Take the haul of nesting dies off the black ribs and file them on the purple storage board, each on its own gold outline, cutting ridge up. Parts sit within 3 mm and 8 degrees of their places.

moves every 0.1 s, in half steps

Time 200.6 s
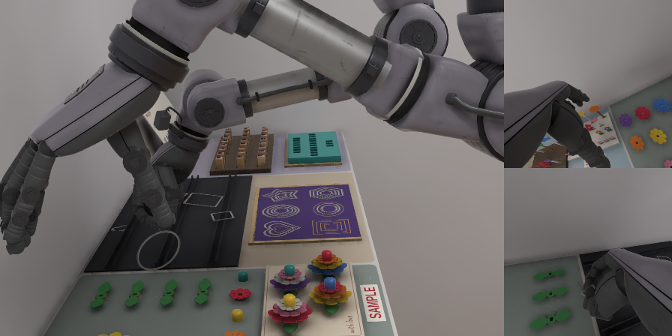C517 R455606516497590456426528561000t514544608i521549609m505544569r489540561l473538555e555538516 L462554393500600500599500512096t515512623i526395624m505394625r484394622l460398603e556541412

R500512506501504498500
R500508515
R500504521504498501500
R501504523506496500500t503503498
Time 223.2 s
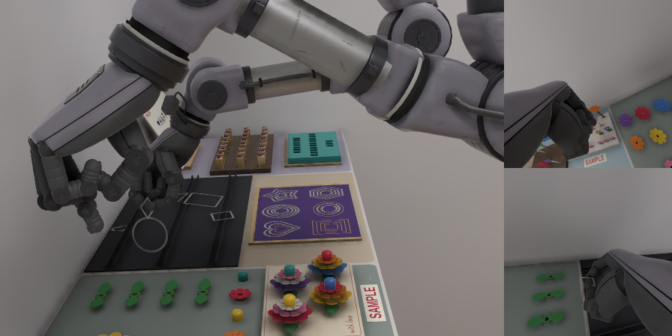C517 R455600519497590456418523553000t513542607i521551609m505544568r488541560l473539555e557538521 L462554393500600500599500512000t521456580i520453625m505456574r489460566l473463559e556541412

hold
hold
hold
hold
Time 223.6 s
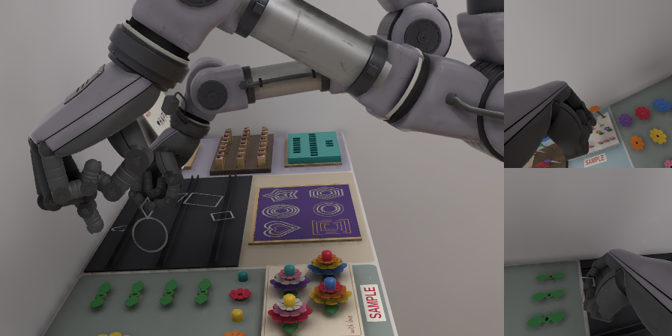C517 R455600519497590456418523553000t513542607i521551609m505544568r488541560l473539555e557538521 L462554393500600500599500512000t521456580i520453625m505456574r489460566l473463559e556541412

hold
hold
hold
hold
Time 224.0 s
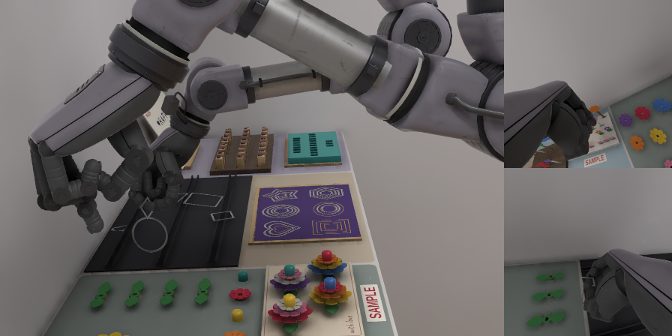C517 R455600519497590456418523553000t513542607i521551609m505544568r488541560l473539555e557538521 L462554393500600500599500512000t521456580i520453625m505456574r489460566l473463559e556541412

hold
R501508498499496502500
R501514496499492504500
R502516494498488506500
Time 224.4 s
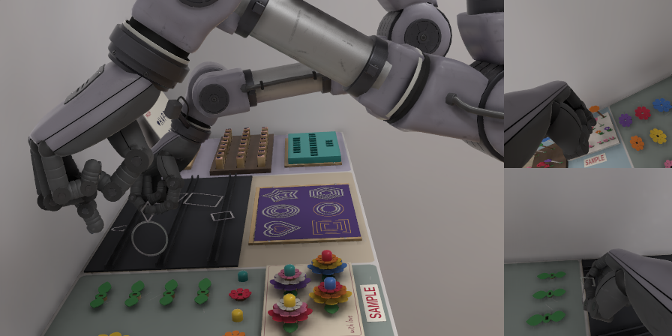C517 R455602518497590456416522549000t513542607i521551609m505544568r488541560l473539555e557538522 L462554393500600500599500512000t521456580i520453625m505456574r489460566l473463559e556541412

R500514492500486508500
R502510494500486508500
R502510494500486506500
R502510494498486506500
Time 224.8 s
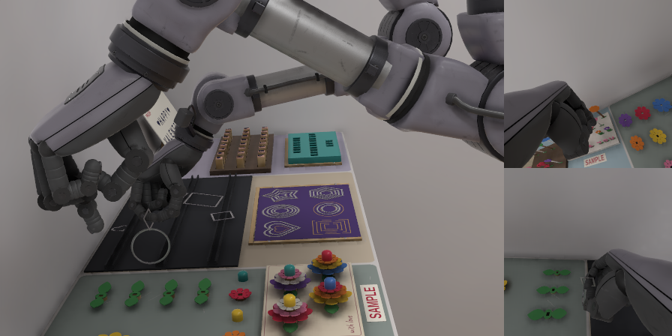C517 R455605517497589455410517539000t513542607i521551609m505544568r488541560l473539555e558538524 L462554393500600500599500512000t521456580i520453625m505456574r489460566l473463559e556541412

R500510494498486508500
R501512498500486508500
R501512498498488506500
R500514500
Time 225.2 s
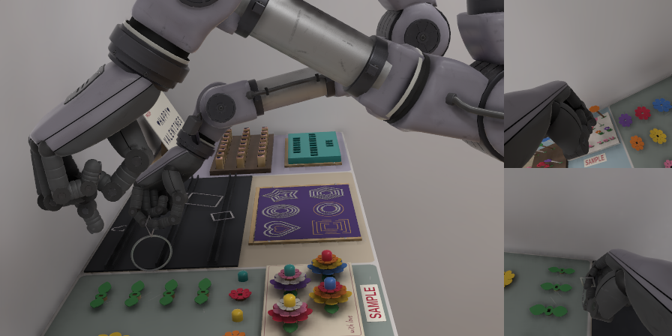C517 R455607516498589454406513530000t513542607i521551609m505544568r488541560l473539555e558538526 L462554393500600500599500512000t521456580i520453625m505456574r489460566l473463559e556541412

R499514504499498502500
R499510510
R501504517502498501500
R502502521506496502500t501503499i500498499r500500501
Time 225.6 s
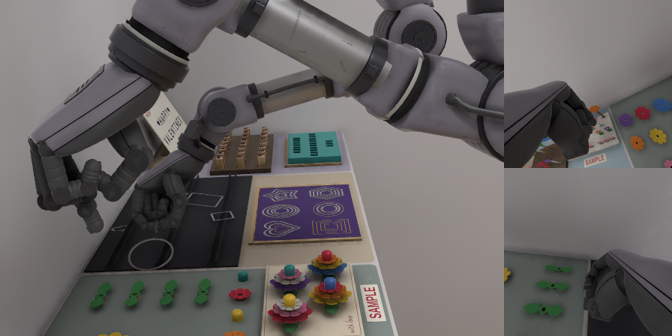C517 R455609519497589455405512529000t513543607i521550608m505544568r488541560l473539555e557538529 L462554393500600500599500512000t521456580i520453625m505456574r489460566l473463559e556541412

R501504523508494502500t502505498i500496498m500500499r500500499l500500499
R501508525510494501500t502506497i500495497m500500497r500501498l500501498
R499510529514492502500t502506497i499494497r500501497
R501512532520488504500t503507497i500493496m500500497r500501497l500501498
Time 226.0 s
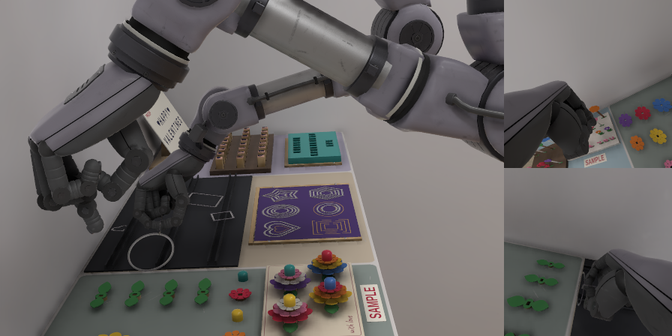C517 R455611525498593463403508524000t513544607i521549608m505544565r488542558l472540553e557538533 L462554393500600500599500512000t521456580i520453625m505456574r489460566l473463559e556541412

R501516532522486505500m500501498
R500522527520488502500t504505498i500495497l500500499
R500524527520488502500t504504499i500496498
R501524523516490503500t503503499i500497499m500500501r500499501l500499501
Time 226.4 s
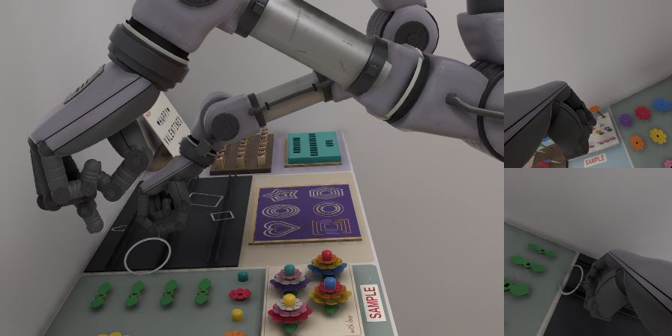C517 R456616532499597478401503515000t513544608i521549609m505545563r488543556l472540551e556539535 L462554393500600500599500512000t521456580i520453625m505456574r489460566l473463559e556541412

R500524521512492502500m500499502r500499502
R500522515508496500500t503503499i500497499m500499504r500499503l500499502
R499518510504498501500t503502499i500498499m500499504r500499504l500499503
R503512505t502501500i500500499m500500504r500499504l500499503
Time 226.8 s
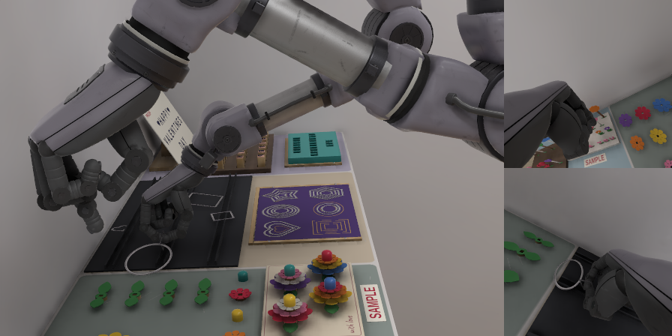C517 R456620535499598482401501512000t513544608i521549609m505544568r488541560l473538554e554539536 L462554393500600500599500512000t521456580i520453625m505456574r489460566l473463559e556541412

R501504502502500501500t502500500m500500504r500499504l500499504
Rt503503499i500497499m500500503
Rt503505497i500495497m500500501r500500501l500500501
Ri500494497m500500497r500501497l500500498
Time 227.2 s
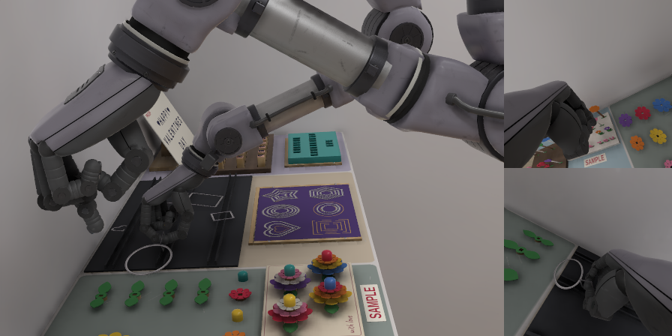C517 R456621535499599483401501512000t513543608i521550610m505544571r489540563l473538557e554539536 L462554393500600500599500512000t521456580i520453625m505456574r489460566l473463559e556541412

Ri500495497
Rt503506497m500500497l500500498
Rt503505498m500500497r500501498l500501498
Rt502501499i500499499r500501498
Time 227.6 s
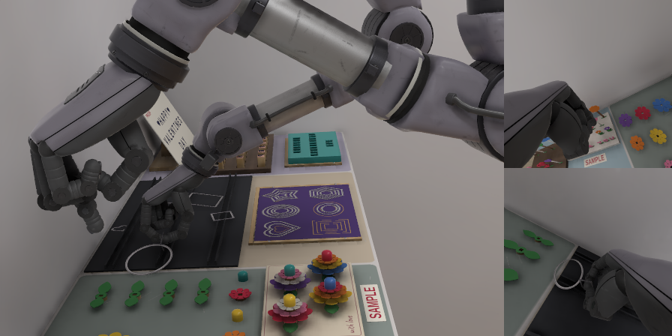C517 R456621535499599483401501512000t513543608i521550609m505544566r488542559l473538554e554539536 L462554393500600500599500512000t521456580i520453625m505456574r489460566l473463559e556541412

Rt502500499i500500499m500500501r500500501l500501500
Rm500500504r500499503l500500502
Rt502502499i500499499
Rm500500501
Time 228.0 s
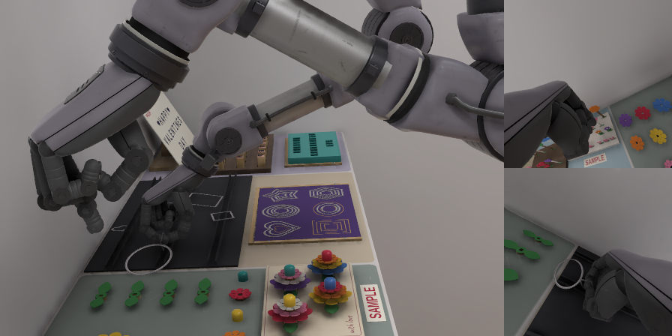C517 R456621535499599483401501512000t513542608i521551609m505544570r489541562l473539556e554539536 L462554393500600500599500512000t521456580i520453625m505456574r489460566l473463559e556541412

Rt502502499r500500499l500500499
Rm500500499l500500499
hold
Rt502501499i500499499
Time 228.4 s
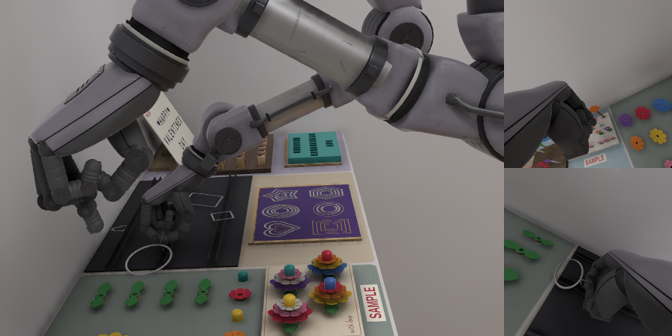C517 R456621535499599483401501512000t513543608i521551609m505544569r488541561l473539555e554539536 L462554393500600500599500512000t521456580i520453625m505456574r489460566l473463559e556541412

Rt501501499
hold
hold
hold
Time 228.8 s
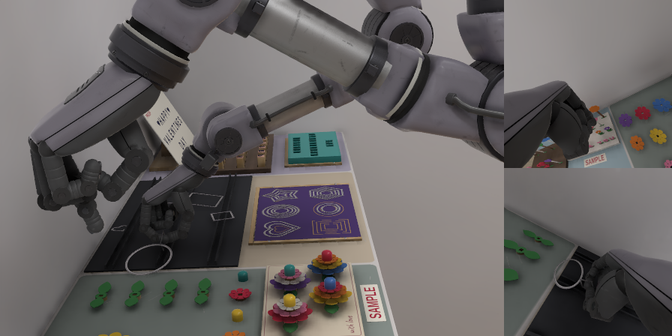C517 R456621535499599483401501512000t513542608i521551609m505544569r488541561l473539555e554539536 L462554393500600500599500512000t521456580i520453625m505456574r489460566l473463559e556541412

Ri500500499
hold
hold
Ri500499500
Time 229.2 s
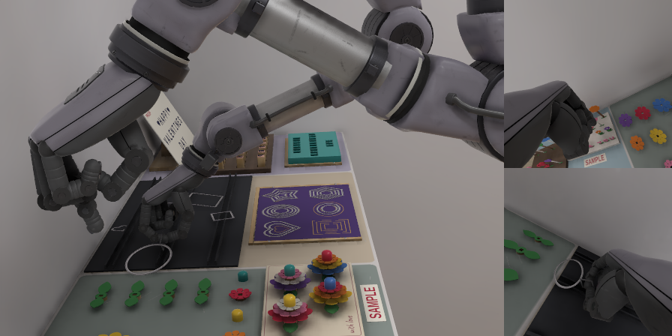C517 R456621535499599483401501512000t513543607i521551608m505544569r488541561l473539555e554539536 L462554393500600500599500512000t521456580i520453625m505456574r489460566l473463559e556541412

Rt501500500
hold
hold
hold
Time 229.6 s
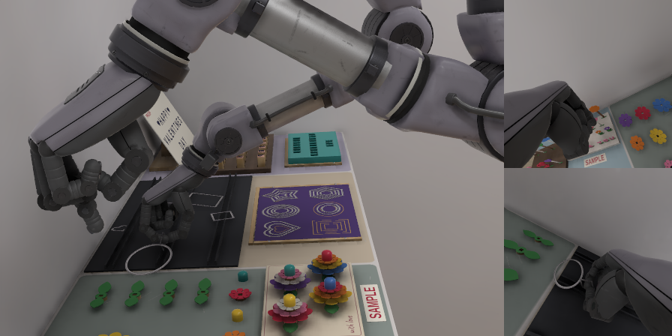C517 R456621535499599483401501512000t513542607i521551609m505544569r488541561l473539555e554539536 L462554393500600500599500512000t521456580i520453625m505456574r489460566l473463559e556541412

Rt501501499
hold
hold
hold
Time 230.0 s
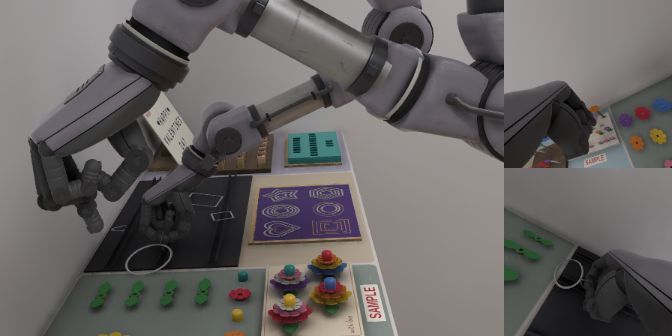C517 R456621535499599483401501512000t513542607i521551609m505544569r488541561l473539555e554539536 L462554393500600500599500512000t521456580i520453625m505456574r489460566l473463559e556541412

hold
hold
hold
R500502506502498499500
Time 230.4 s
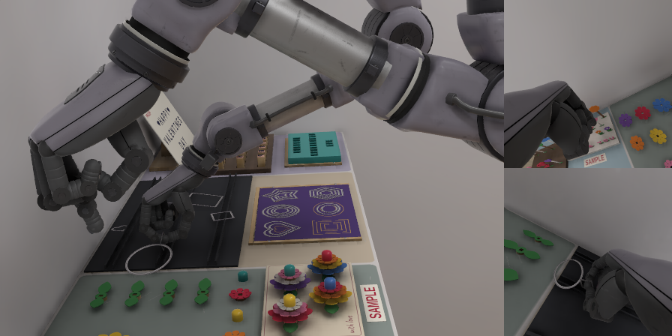C517 R456621535499599483401501512000t513542607i521551609m505544569r488541561l473539555e554539536 L462554393500600500599500512000t521456580i520453625m505456574r489460566l473463559e556541412

R501504511504498499500
R502504513506496500500
R503504511508496500500
R501506511510496501500
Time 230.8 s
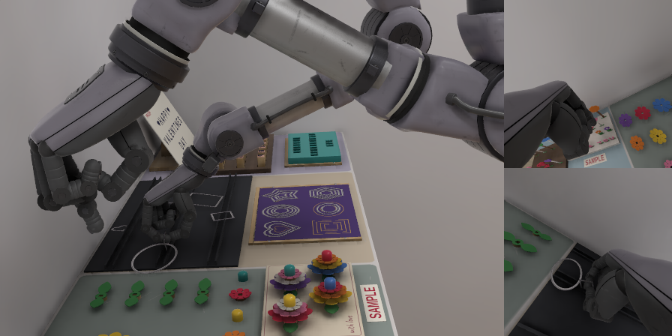C517 R456622538499599489400501510000t513542607i521551609m505544569r488541561l473539555e553539537 L462554393500600500599500512000t521456580i520453625m505456574r489460566l473463559e556541412

R501504509508496500500
R502502507506496500500
R503502509506496500500
R501502509506498500500
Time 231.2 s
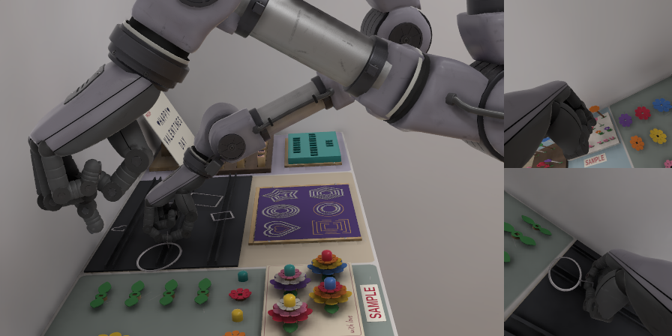C517 R457622540500600494400500507000t513542607i521551609m505544569r488541561l473539555e553539537 L462554393500600500599500512000t521456580i520453625m505456574r489460566l473463559e556541412

R501500509
hold
hold
hold
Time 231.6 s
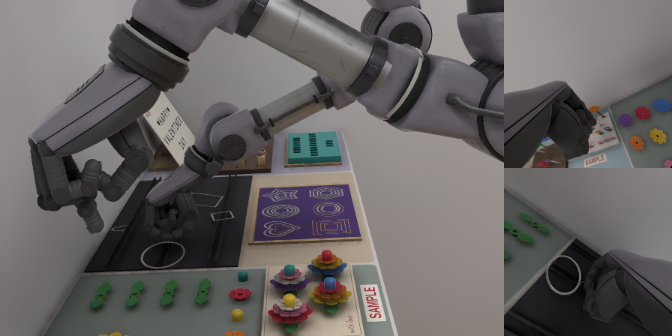C517 R457622541500600495400500507000t513542607i521551609m505544569r488541561l473539555e554539537 L462554393500600500599500512000t521456580i520453625m505456574r489460566l473463559e556541412

hold
hold
hold
hold
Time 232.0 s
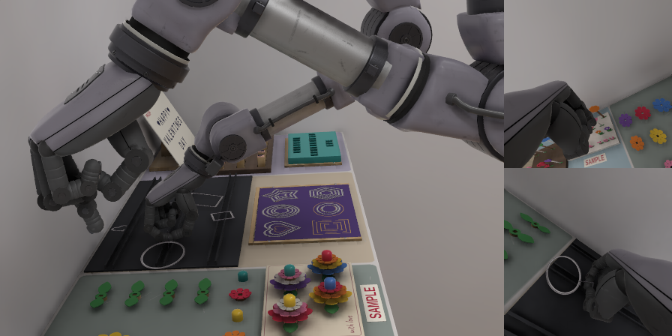C517 R457622541500600495400500507000t513542607i521551609m505544569r488541561l473539555e554539537 L462554393500600500599500512000t521456580i520453625m505456574r489460566l473463559e556541412

hold
hold
hold
hold
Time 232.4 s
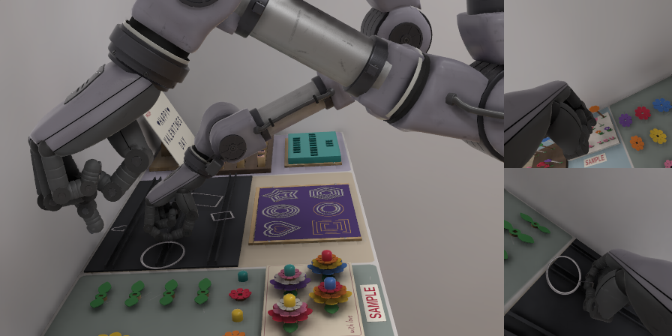C517 R457622541500600495400500507000t513542607i521551609m505544569r488541561l473539555e554539537 L462554393500600500599500512000t521456580i520453625m505456574r489460566l473463559e556541412

hold
hold
hold
hold
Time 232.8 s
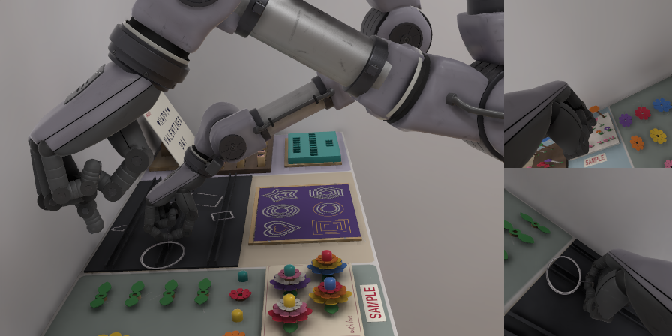C517 R457622541500600495400500507000t513542607i521551609m505544569r488541561l473539555e554539537 L462554393500600500599500512000t521456580i520453625m505456574r489460566l473463559e556541412

R500500500500498500500
R499500502500494500500
R498500501500490500500
R498500501500486500500
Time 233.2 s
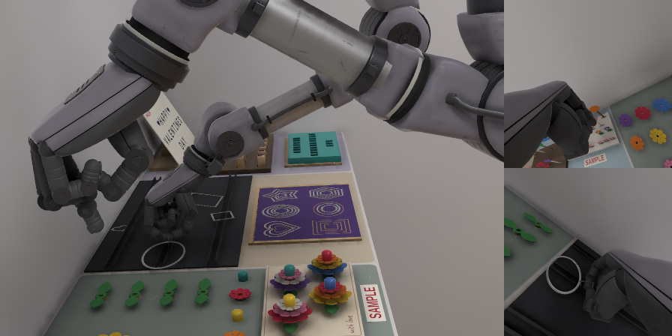C517 R456622541500600495400500501000t513542607i521551609m505544569r488541561l473539555e553539538 L462554393500600500599500512000t521456580i520453625m505456574r489460566l473463559e556541412

R499500502500486500500
R499500504500490500500
R501500504500494500500
R500500506
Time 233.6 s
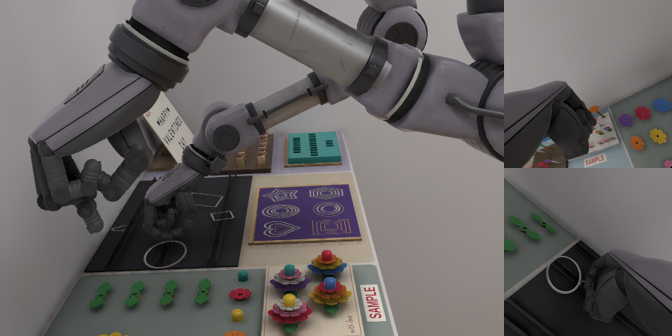C517 R456622542500600495400500494000t513542607i521551609m505544569r488541561l473539555e553539541 L462554393500600500599500512000t521456580i520453625m505456574r489460566l473463559e556541412

R501500511
R500500513
R501500511
R500500513
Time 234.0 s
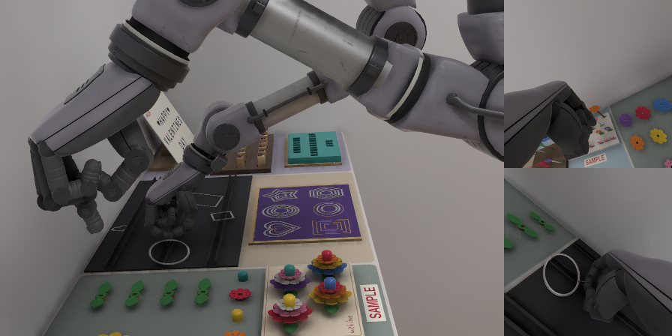C517 R457623544500600495400500494000t513542607i521551609m505544569r488541561l473539555e552538542 L462554392500600500599500512000t521456580i520453625m505456574r489460566l473463559e556541412

R501498517
R500498519
R499496523
R498496527
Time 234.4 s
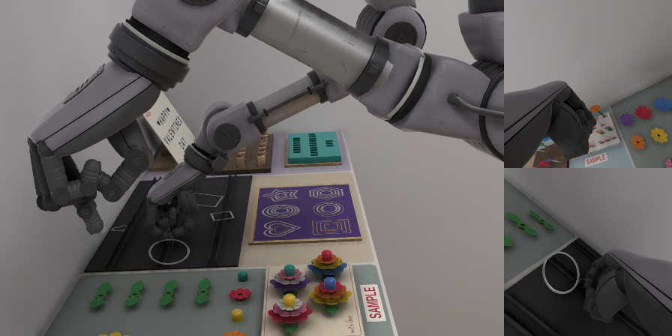C517 R457623544500600494400500494000t513542607i521553610m505544569r488541561l473539555e553538544 L462554392500600500599500512000t521456580i520453625m505456574r489460566l473463559e556541412

R499496531t502506497i499493495
R498494535t503512493i499487490m500500498r500500499l500500499
R496494539t504514492i499484488m500500497r500501497l500501498
R497494543t503509495i499488492m500500497
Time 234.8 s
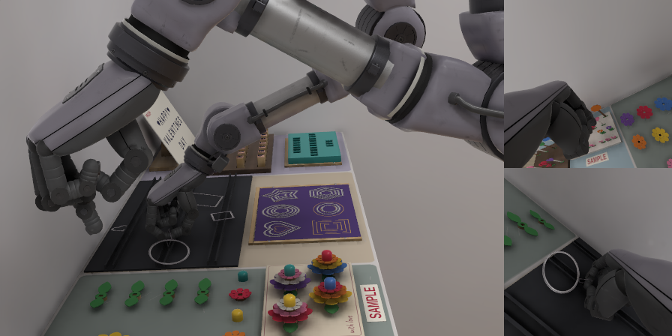C517 R457623545500600494400500494000t513546606i521551609m505544566r488542559l473539554e552538545 L462554391500600499599500512000t521456580i520453625m505456574r489460566l473463559e556541412

R500492548t502502498i499495497m500500497r500501497l500501498
R499496516502500501500t502497501i500499500m500500497r500501498l500501498
R497494516i500499500m500501498
Ri500499499m500501501r500500501l500500501
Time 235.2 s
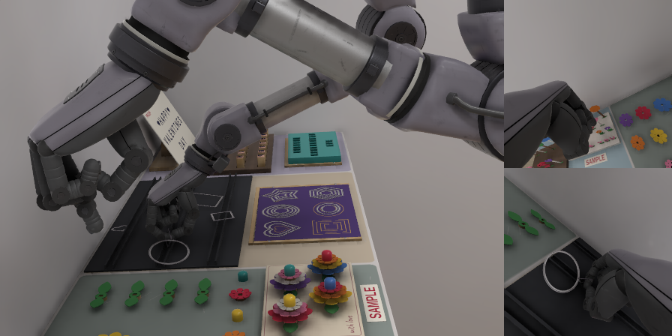C517 R457623545500600495400500493000t514543607i521553610m505544563r488543556l472540551e553538544 L462554392500600500599500512000t521456580i520453625m505456574r489460566l473463559e556541413

Rm500500503r500499503l500499502
R498496520500502500500m500499503l500499502
Ri500497498m500499503r500499502
R497494518t501503499i500495497m500500502r500499502l500499501
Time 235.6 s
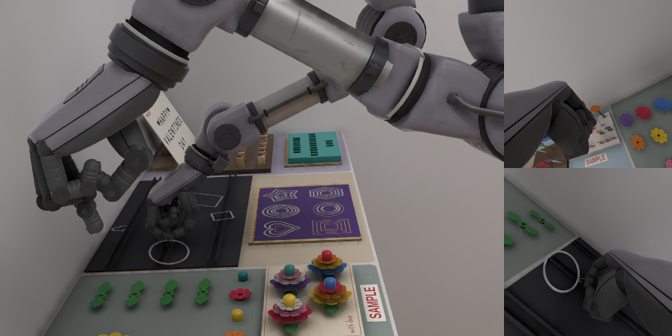C517 R457623545501600494400500494000t514543607i521553610m505543567r488542560l473539554e552538544 L462554392500600500599500512000t521456580i520453625m505456574r489460566l473463559e556541412

R496492513t502509495i499489493r500500501
R496494507t501506497i499492495m500500497r500501497l500501498
R497496503t501500500i500498499m500500497r500501497l500501498
R499496502t501499500i500500499
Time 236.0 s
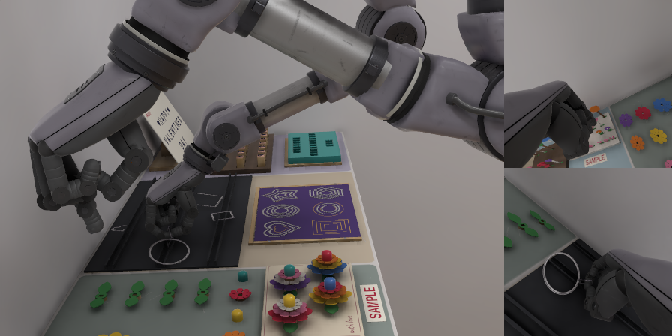C517 R457623544500600495400500494000t513543607i521551609m505544565r488542558l472540552e552538543 L462554392500600500599500512000t521456580i520453625m505456574r489460566l473463559e556541412

R499498502t501499500m500501500r500500501l500500501
Rm500500502r500499502
Rl500499502
Rm500500502
Rm500500501r500500501
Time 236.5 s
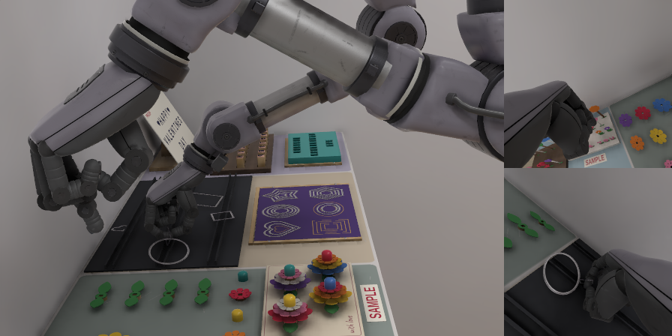C517 R457623544500600495400500494000t514543607i521552609m505544567r488541559l473539554e553538543 L462554393500600500599500512000t521456580i520453625m505456574r489460566l473463559e556541412

Ri500498499m500500501
hold
hold
hold
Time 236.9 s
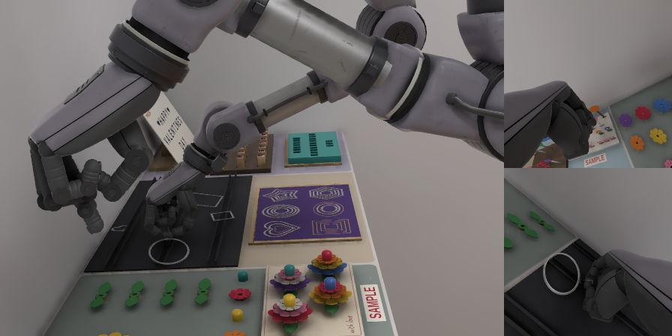C517 R457623544500600495400500494000t513543607i521552609m505544568r488541560l473539554e553538543 L462554392500600500599500512000t521456580i520453625m505456574r489460566l473463559e556541412

Rt501501500
hold
hold
hold
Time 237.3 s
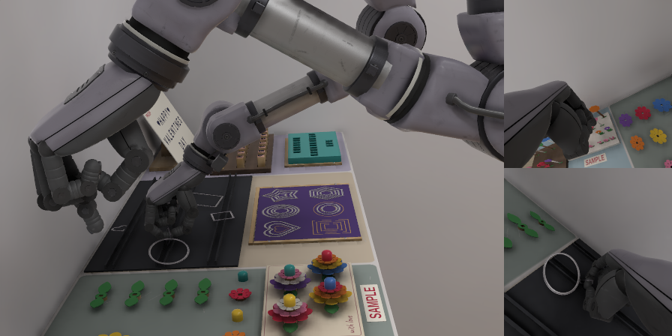C517 R457623544500600495400500494000t514543607i521552609m505544568r488541560l473539554e553538543 L462554392500600500599500512000t521456580i520453625m505456574r489460566l473463559e556541412

hold
hold
R499500502488494498500i500498499
R498500499473488498500
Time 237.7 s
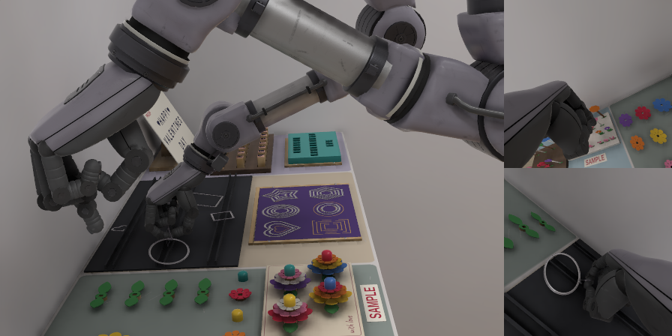C517 R457623544501600491400500492000t514543607i521552609m505544568r488541560l473539554e552538544 L462554392500600500599500512000t521456580i520453625m505456574r489460566l473463559e556541412

R496498499468486496500
R497500497466484494500
R498500499464484493500
R497500503466486494500
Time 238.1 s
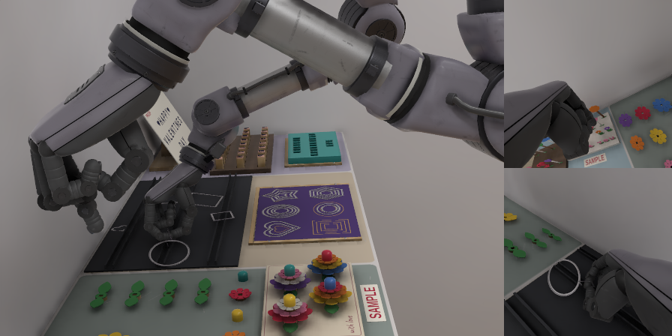C517 R457623543507594468402501481000t514543607i521552609m505544568r488541560l473539554e546536557 L462554393500600500599500512000t521456580i520453625m505456574r489460566l473463559e556541412

R498498508480490496500
R498498514496492501500
R502498521508496502500
R502498528516500503500
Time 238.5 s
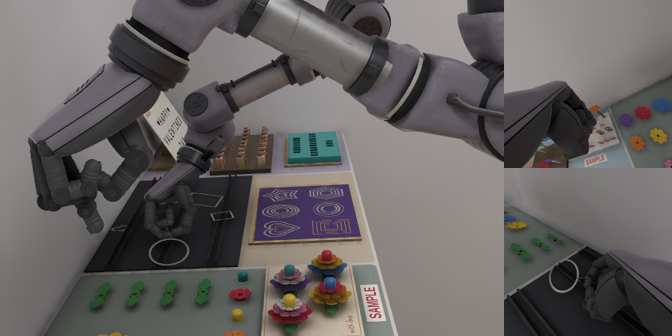C517 R457623544510592463403500475000t514543607i521553611m505544568r488541560l473539554e542534561 L462554392500600500599500512000t521456580i520453625m505456574r489460566l473463559e556541412

R500496534524500505500t501503499i499494496r500500501l500500501
R496494539527500508500t502509495i499486491r500499500l500500501
R496492541531502509500t503515492i498481486m500500498r500500498l500501499
R493490542534502511500t503511494i499482488m500500497l500501498
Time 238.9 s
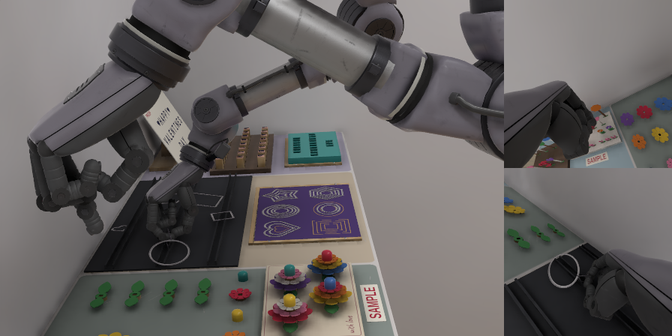C517 R457623545506598479403500474000t514546606i521554611m505544567r488541560l473539555e547536557 L462554391500600499599500512000t521456580i520453625m505456574r489460566l473463559e556541412

R493490542539502510500t502506497i499487492m500500497r500501497
R493490544539502510500t502498500i500494496m500500497r500501497l500501498
R494488546536502511500t502497501i500496498m500501499r500501499
R492488546536502511500i500495497m500500502r500500502l500499501
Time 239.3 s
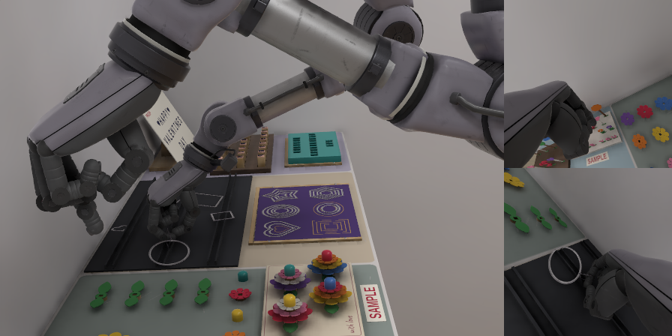C517 R458623546499600504403500474000t514545607i522555611m505544564r488542556l472540552e552537547 L462554391500600499599500512000t521456580i520453625m505456574r489460566l473463559e556541412

R490488545536502511500t501500500m500500503r500499503
R488488545536504511500t501506497i499487493m500499503r500499503l500499502
R488488546535504509500t502512493i498482488m500500501r500500501
R488490546529502507500t502513493i498479486m500500497r500501498l500501498
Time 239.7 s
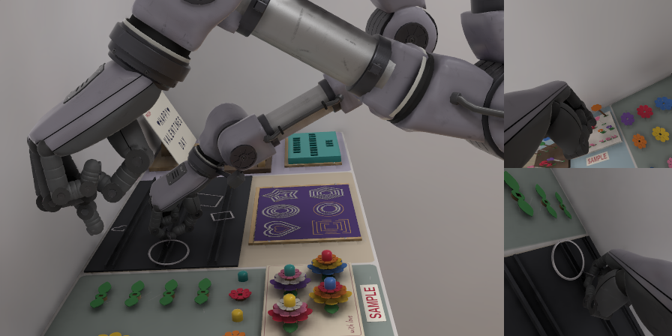C517 R458622547492595529403500474000t514546607i521554610m505544567r488541560l473539554e555539537 L462554390500600499599500512000t521456580i520453625m505456574r489460566l473463559e556541412

R490490547517502505500t502507496i499484491m500500497
R494492548508504502500t502501499i499490496m500500497r500501497
Rt502498501i499493498m500501498r500501498l500501498
R492492548m500501500r500499500l500499500
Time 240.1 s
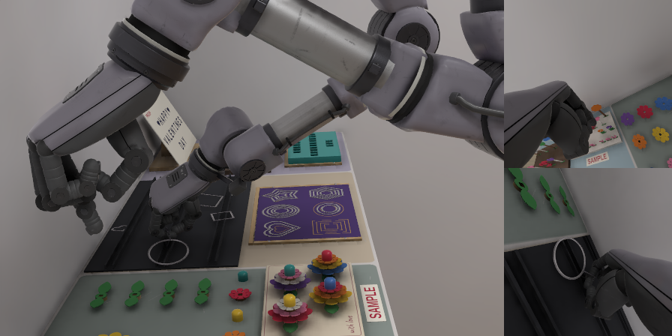C517 R457622547490593536404500473000t513545607i521553610m505544563r488543556l472540552e555539535 L462554391500600499599500512000t521456580i520453625m505456574r489460566l473463559e556541412

Ri499493497m500500503r500499502l500499502
Rm500499504r500499503
Rl500500502
Rm500500502
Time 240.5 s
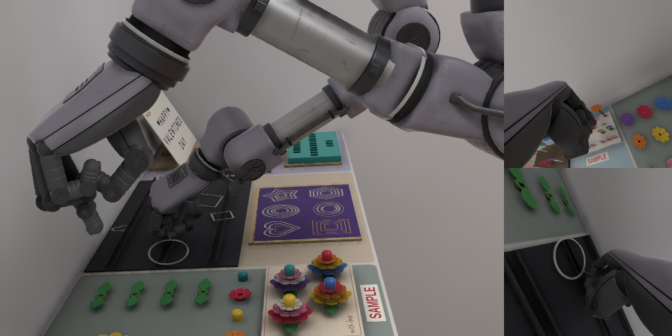C517 R457622547490593536404500473000t514544607i521553610m505544567r488542559l473539554e555539535 L462554391500600499599500512000t521456580i520453625m505456574r489460566l473463559e556541412

Rr500500501
R492490548508504502500
R489488549513504504500
R489486549519504506500t501500499
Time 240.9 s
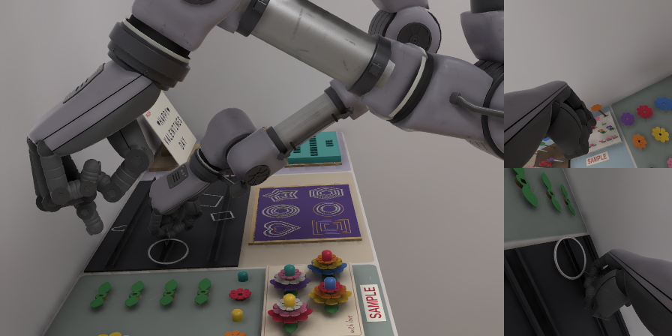C517 R457621547488591541404500473000t514544607i521553610m505544568r488542560l473539554e556539535 L462554391500600499599500512000t521456580i520453625m505456574r489460566l473463559e556541412

R489486549525506506500l500499501
R491488550531506507500
R490488551533506510500
R492490552531506509500
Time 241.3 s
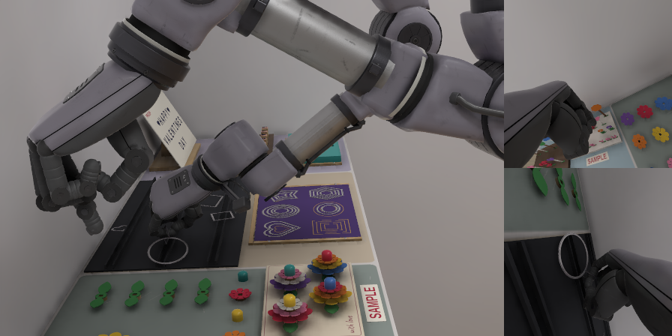C517 R457620547484581557404500473000t514544607i521553610m505544568r488542560l473538555e556539533 L462554391500600499599500512000t521456580i520453625m505456574r489460566l473463559e556541412

R492490552529506509500i500494497
R490490551523506507500
R490490551515506507500
hold
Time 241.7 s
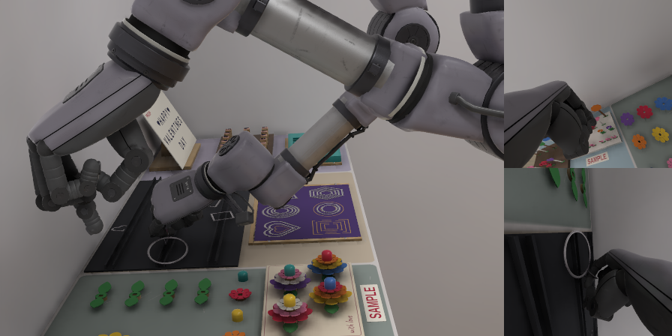C517 R457619547480570568404500472000t514544606i521553609m505544568r488542560l473538555e555539533 L462554391500600499599500512000t521456580i520453625m505456574r489460566l473463559e556541412

Rt501500501i500497500
hold
hold
hold
hold
